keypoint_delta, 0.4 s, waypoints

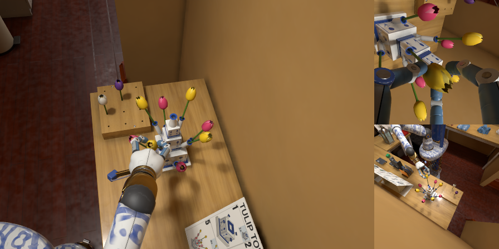R -39 738 361, 5 59 81, 17 -80 57, 31, tips 0 -23 146, 20 11 146, -21 12 147. Base. Camera 1794, 8 86 51, 100 -9 0

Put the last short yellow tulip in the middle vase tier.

R501522502504485512499508494t500504499i496498499m506497498 B500500500
